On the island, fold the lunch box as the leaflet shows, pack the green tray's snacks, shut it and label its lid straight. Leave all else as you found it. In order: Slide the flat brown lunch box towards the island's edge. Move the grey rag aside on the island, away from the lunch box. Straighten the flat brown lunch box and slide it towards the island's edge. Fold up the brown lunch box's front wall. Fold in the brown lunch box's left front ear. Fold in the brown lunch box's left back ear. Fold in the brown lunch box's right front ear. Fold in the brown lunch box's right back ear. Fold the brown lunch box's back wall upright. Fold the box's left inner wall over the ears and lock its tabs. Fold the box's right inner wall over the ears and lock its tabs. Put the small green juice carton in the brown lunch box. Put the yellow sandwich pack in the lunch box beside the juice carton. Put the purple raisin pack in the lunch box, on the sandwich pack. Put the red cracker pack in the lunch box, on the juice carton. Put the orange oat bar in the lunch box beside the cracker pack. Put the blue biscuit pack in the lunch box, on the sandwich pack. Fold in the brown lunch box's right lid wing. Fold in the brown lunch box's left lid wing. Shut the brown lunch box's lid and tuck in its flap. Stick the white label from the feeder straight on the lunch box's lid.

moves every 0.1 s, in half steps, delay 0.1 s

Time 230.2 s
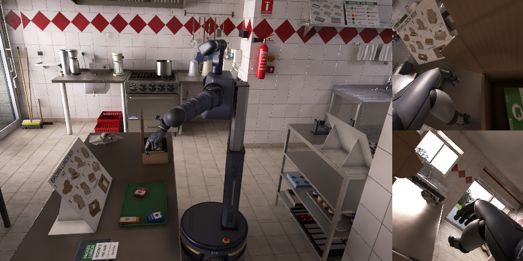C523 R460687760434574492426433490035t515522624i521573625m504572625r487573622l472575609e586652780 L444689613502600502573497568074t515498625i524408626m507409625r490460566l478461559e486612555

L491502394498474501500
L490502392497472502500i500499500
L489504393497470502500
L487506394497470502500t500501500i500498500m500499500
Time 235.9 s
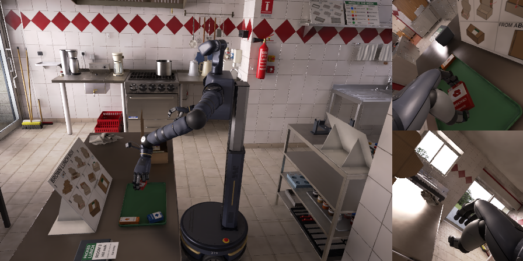C523 R460687760433574492426433490035t515522624i521573625m504572625r487573622l472575609e586652780 L435700547500600500516500599060t515490624i524415625m506414625r490459556l478459551e504610547

Lt501488499
L501496502500498500500
L506482508500486500500
L511464516500470500500
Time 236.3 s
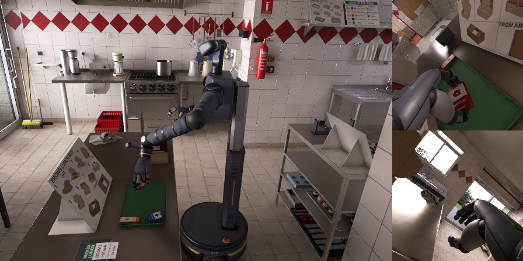C523 R459687760434574492426433490035t515522624i521573625m504572625r487573622l472575609e586652780 L436698548500600500512500599060t515490624i524415625m506414625r490457556l478459551e504610547

L515458521500464500500
L514462524500462500500
L514468524500462500500
L514472524500462500500
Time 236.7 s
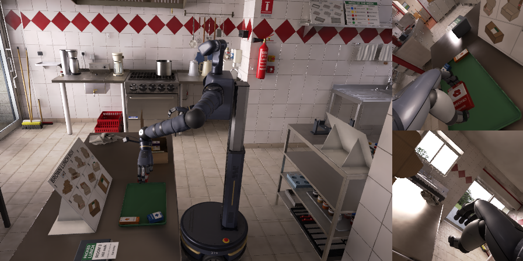C523 R460687760434574492426433490035t515522624i521573625m504572625r487573622l472575609e586652780 L439690553499600500484500599060t515490624i524415625m506414625r490457556l478459551e502609547

L516478526500462497500
L515484529500464497500e479496508
L515488531500464500500e479494508
L515490531500462500500
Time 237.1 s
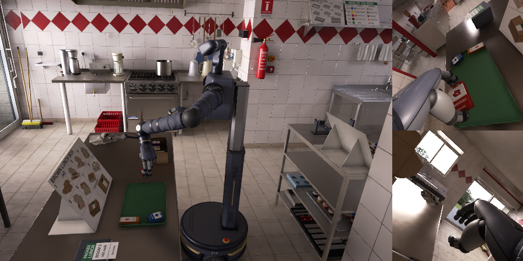C523 R459687760434574492426433490035t515522624i521573625m504572625r487573622l472575609e586651780 L442686559500600500458500591060t515490624i524415625m506414625r490457556l478459551e498609549

L515492531500462500500
L515494531500462500500
L515494531502464499500
L515492531502464499500
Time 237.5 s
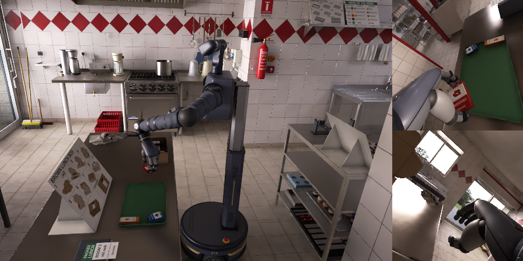C523 R459687760434574492426433490035t515522624i521573625m504572625r487573622l472575609e586652780 L445685566500600500434500575060t515490624i524415625m506414625r490457556l478459551e494609551

L515492531500462500500
L515494531500462500500
L515494531502462499500
L513496530502464499500
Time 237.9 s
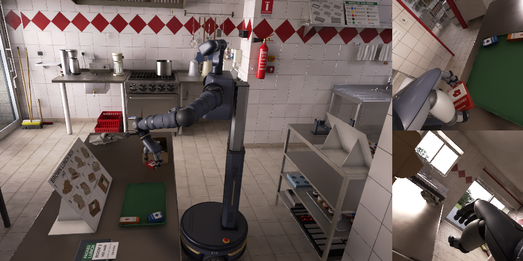C523 R459687760434574492426433490035t515522624i521573625m504572625r487573622l472575609e586652780 L449683573500600500415500553060t515490624i524415625m506414625r490457556l478459551e492610552

L510496532500464500500
L510496532500462500500
L509498533502462499500
L507498531502464499500
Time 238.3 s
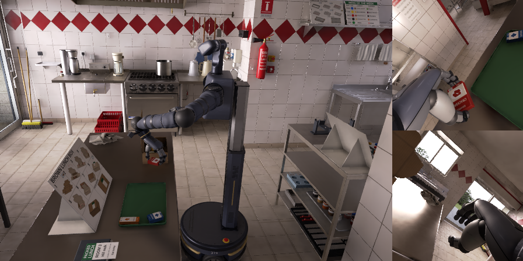C523 R459687760434574492426433490035t515522624i521573625m504572625r487573622l472575609e586652780 L451683580500600500404500528060t515490624i524415625m506414625r490457556l478459551e491611552

L507498531500464500500
L507498531500462500500e500498500
L506500533500462500500e500498500
L506500533500462500500e502500499
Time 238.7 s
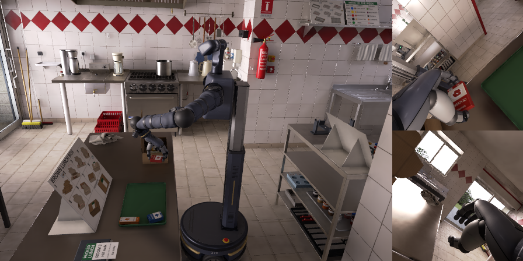C523 R460687760434574492426433490035t515522624i521573625m504572625r487573622l472575609e586651780 L452682586500600499400500500060t515490624i524415625m506414625r490457556l478459551e490611553

L504500534500464500500e503500498
L503500532503464500500e503498498
L505500531503462500500
L507500531500462500500
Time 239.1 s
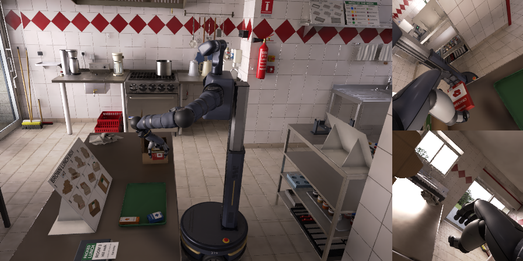C523 R459687760434574492426433490035t515522624i521573625m504572625r487573622l472575609e586652780 L453682594500600500404500472060t515490624i524415625m506414625r490457556l478459551e491611552

L504500534500464500500
L502500535500464500500
L501500536500462500500
L499500537501462502500
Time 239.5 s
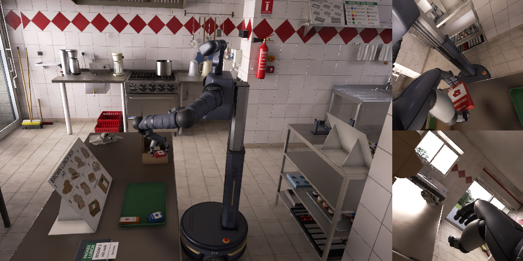C523 R459687760434574492426433490035t515522624i521573625m504572625r487573622l472575609e586652780 L454683601500600499415500447060t515490624i524415625m506414625r490457556l478459551e492612551

L498500538501464502500
L497502541503464500500
L494502543502462499500
L491502543500462500500
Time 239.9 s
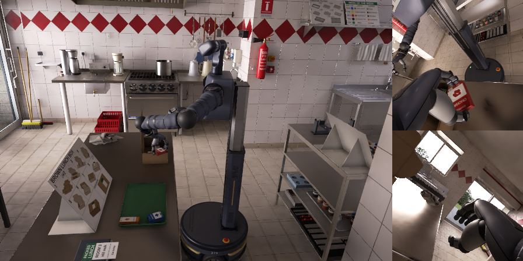C523 R460687760434574492426433490035t515522624i521573625m504572625r487573622l472575609e586652780 L453683610500600500433500426060t515490624i524415625m506414625r490457556l478459551e494612551

L492502545501464502500
L492502545501464502500
L492502545500462500500
L489502544500462500500t502487499i499507500
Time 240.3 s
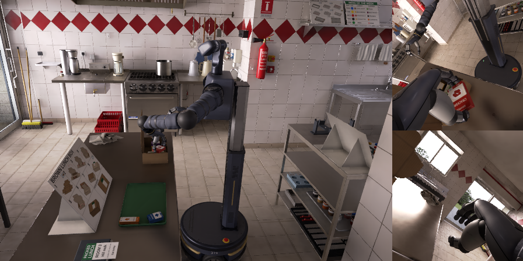C523 R460687760434574492426433490035t515522624i521573625m504572625r487573622l472575609e586652780 L451683620500600499456500410060t515490624i524415625m506414625r490457556l478459551e494613551

L489502544501462502500
L492502545501462502500
L492504545501464502500
L491504543501464502500
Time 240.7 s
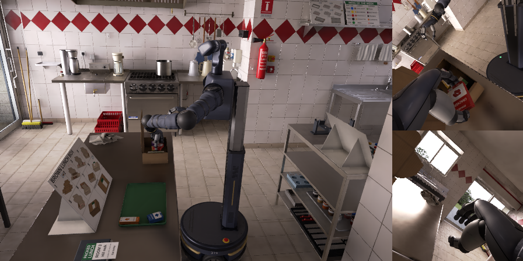C523 R459687760434574492426433490035t515522624i521573625m504572625r487573622l472575609e586652780 L449684629500600500483500401060t516490624i524415625m506414625r490457556l478459551e493613551

L489504544500462500500e487498506
L488506545500464500500t500487499e481494508
L481516550501470502500
L473528553501478502500
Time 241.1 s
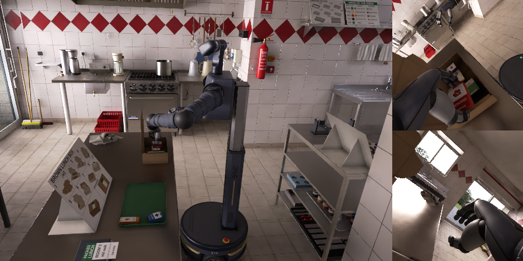C523 R460687760434574492426433490035t515522624i521573625m504572625r487573622l472575609e586652780 L445686639500600500509500400060t515490624i524415625m506414625r490457556l478459551e488614554

L466540549500488500500
L464550540
L476550522
L489542505
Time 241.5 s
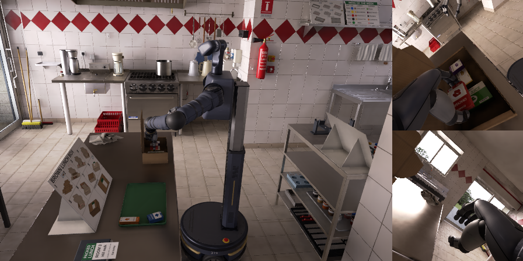C523 R459687761434574492426433490035t515522624i521573625m504572625r487573622l472575609e586652780 L439696648501600500514500401060t515490624i524415625m506414625r490457556l478459551e479619561

L496534498
L499528498
L499524498
L500520500t500490499i499505500m500504500
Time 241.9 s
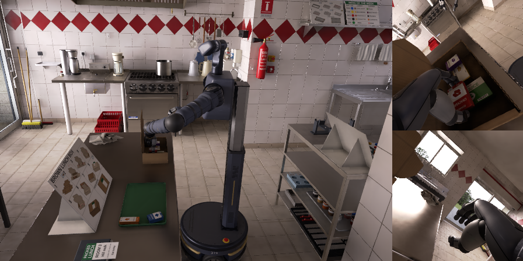C523 R460687760434574492426433490035t515522624i521573625m504572625r487573622l472575609e586652780 L438703647500600500514500401060t515490624i524415625m506414625r490457556l478459551e478622562

L500512500t500497500i500502500m500501500
Lt500501500i500499500m500499500
Lt500502500i500497500m500497500
hold
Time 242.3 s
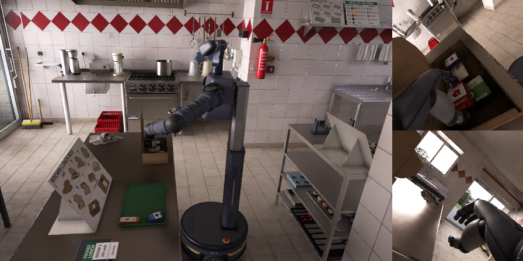C523 R460687760434574492426433490035t515522624i521573625m504572625r487573622l472575609e586652780 L438704647500600500514500401064t515492624i523413625m506413625r490457556l478459551e478623563

hold
Lt500503500i500498500m500498500
Lm500499500
Lt500503500i500499500r500501502l500501502
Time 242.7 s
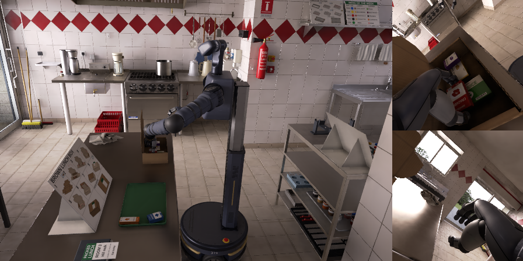C523 R460687760434574492426433490035t515522624i521573625m504572625r487573622l472575609e586652780 L438704647500600500514500401068t515494624i523411625m506411625r490457556l478459551e478623563

Lr501503503l501503503
Lt500503500i500498500m500498500r500502506l501502505
Lr500501504
Ll500500503
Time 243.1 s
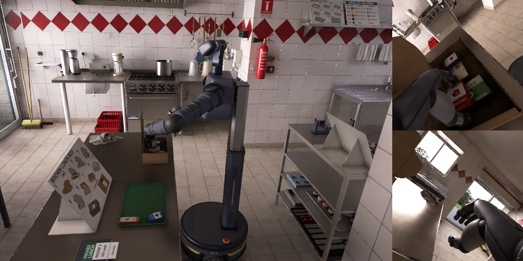C523 R459687760434574492426433490035t515522624i521573625m504572625r487573622l472575609e586652780 L438704647500600500514500401073t515497624i523409625m507409625r490460561l479461556e478623563

Lr500500502
Lr500500502l500500502
Lr500500502
Lr500500502l501500502
Lr500500502
hold
Lr500500501
hold
L500496500
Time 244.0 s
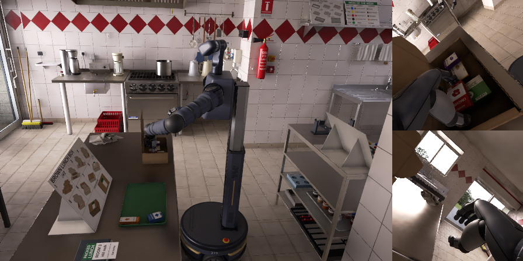C523 R459687760434574492426433490035t515522624i521573625m504572625r487573622l472575609e586652780 L438704647500600500514500401074t515498624i523409625m507409625r490460566l479461560e478623563

L502474499
L508450497
L524436488
L544434476i500499500m500499500
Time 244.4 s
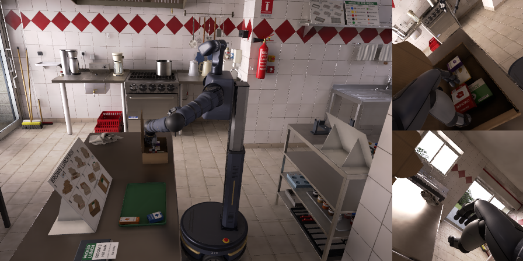C523 R459687760434574492426433490035t515522624i521573625m504572625r487573622l472575609e586652780 L440695646500600500514500401074t515498624i523409625m507409625r490460566l479461560e481619559

L556440461506494501500
L561448448510486503500t500502500i500498500m500498500
L555458435513476505500i500499500
L542466427519472506500t500502500i500498500m500498500
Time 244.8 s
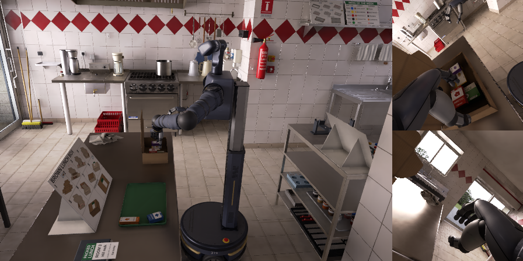C523 R459687760434574492426433490035t515522624i521573625m504572625r487573622l472575609e586652780 L452683636497600506524506403077t515499624i524407625m507407625r490460566l479461560e501612548

L525474424521470505500
L510476424520468508500t500502500i500498500m500498500
L497480422519468509500
L485482420517468510500t500502500i500498500m500498500
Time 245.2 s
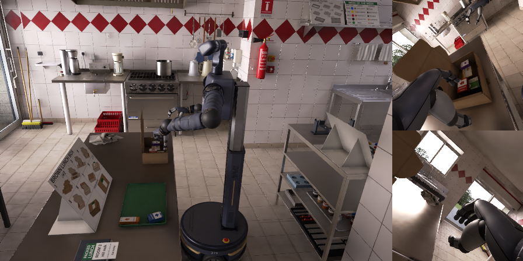C523 R460687760433574492426433490035t515522624i521573625m504572625r487573622l472575609e586652780 L455678620487597519545523413081t515501624i524405625m507405625r490460566l479461560e526606543

L476486417515468511500
Re500498500 L470490411515468511500t500502500i500498500m500498500e561500504
L463494406511468512500e551510503
Re502500499 L458494405509466513500t500502500i500498500m500498500e541518506
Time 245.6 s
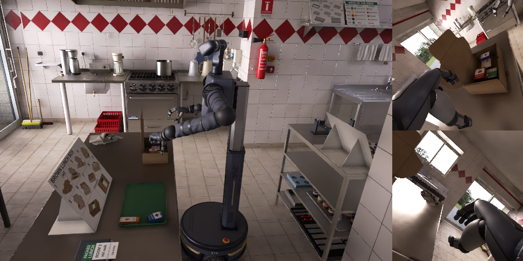C523 R460687760434574492426433490035t515522624i521573625m504572625r487573622l472575609e586652780 L448675601474593524561536429086t515504624i524403625m507403625r490460566l479461560e540605544

L458498405506466513500i500499500e529520507
L455500404504466512500t500501500i500499500m500498500e521522505
L458504402500468510500e515524504
L458504402497468510500t500501500i500499500
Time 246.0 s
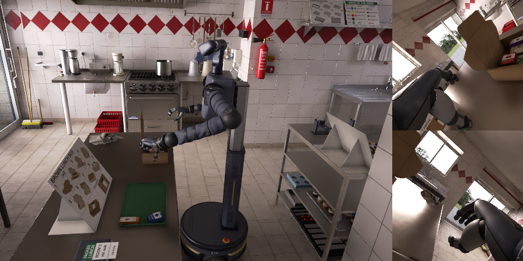C523 R460687760434574492426433490035t515522624i521573625m504572625r487573622l472575609e586652780 L439675580460590519573544448089t515505624i524401625m507401625r490460566l479461560e545609545

L463504402497468510500
L466506402496468508500t500501500i500499500m500499500
L469506400493468507500
L472508400492468506500t500501500i500499500m500498500
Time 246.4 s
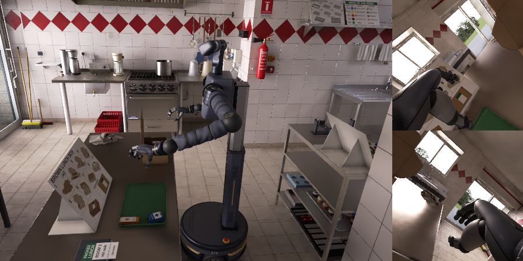C523 R460687760434574492426433490035t515522624i521573625m504572625r487573622l472575609e586652780 L431676558452588506581547465091t515506624i524400625m507400625r490460566l479461560e545613545

L476508400491468504500
L479510397490468502500t500501500i500499500
L484512397488466501500t500501500
L489512398488466496500t500501500i500499500m500499500
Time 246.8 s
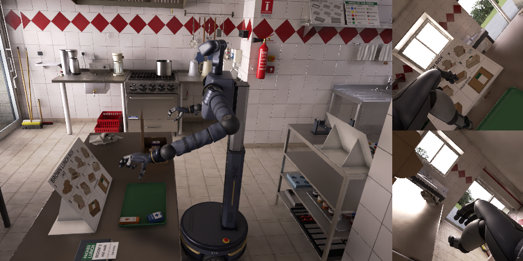C523 R460687760434574492426433490035t515522624i521573625m504572625r487573622l472575609e586652780 L426678534451586488587546482094t515508624i524399625m507399625r490460566l479461560e542616545

L498516399487468492500
L505520399488468489500t500501500i500499500m500498500
L513522400488468486500
L519524406490470482500t500501500i500499500
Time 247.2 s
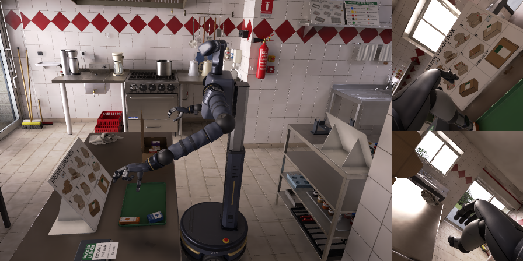C523 R460687760434574492426433490035t515522624i521573625m504572625r487573622l472575609e586652780 L428682512463588470592539500096t515509624i524397625m507397625r490460566l479461560e535612543

L520522427492476481500
L519520450496482483500
L519520460499486484500
L518516463499488484500t501501500i500499500m500498500
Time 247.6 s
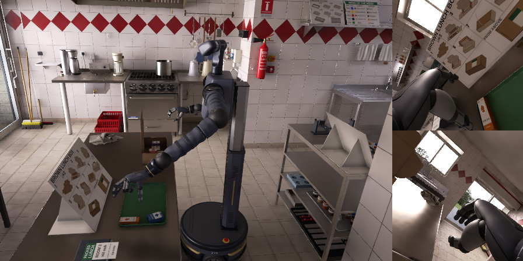C523 R459687760434574492426433490035t515522624i521573625m504572625r487573622l472575609e586652780 L433687498479591463595527513096t515510624i524397625m507397625r490460566l479461560e528606543

L516516474501492484500
L513514481504494488500t500501500
L513512484504496488500
L513510484504496488500
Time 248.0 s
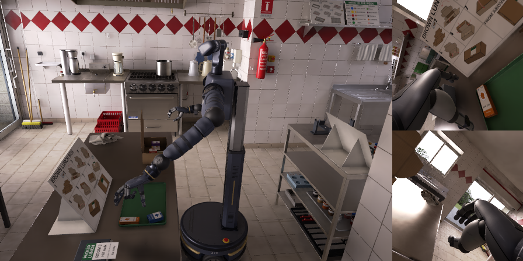C523 R459687760434574492426433490035t515522624i521573625m504572625r487573622l472575609e586652780 L436690494489593464597519517096t515511624i524397625m507395625r490460566l479461560e525605543

L513512484505496487500t500501500i500498499
L510512490508500487500
L504510499512504489500
L502506503515508490500
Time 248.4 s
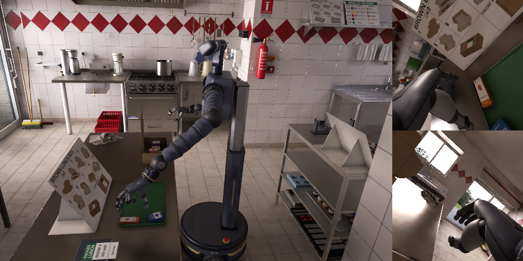C523 R460687760434574492426433490035t515522624i521573625m504572625r487573622l472575609e586652780 L439693492499595470598507519096t515511623i524399626m507395625r490460566l479461560e522607543

L494500509518512495500t500501500i500495498m499499500
L477490519519520503500
L471494521516520509500m500499500
L480522514509512506500
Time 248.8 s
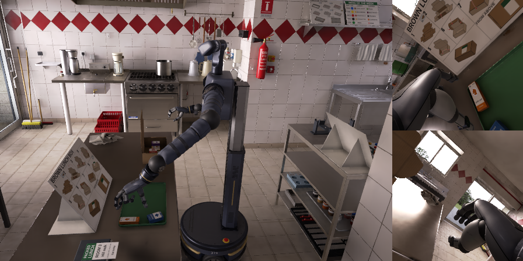C523 R460687760434574492426433490035t515522624i521573625m504572625r487573622l472575609e586652780 L435692495496598483600506508096t515512623i523399626m506394625r490460566l479461560e519610544

L493538505
L500524500
hold
hold
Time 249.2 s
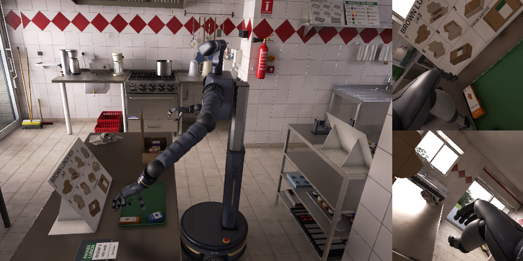C523 R459687760434574492426433490035t515522624i521573625m504572625r487573622l472575609e586652780 L434697496495599484600506506096t515512623i523399626m506394625r490460566l479461560e516613544

hold
hold
L497526500506500501500
L494550499511502502500e473550514
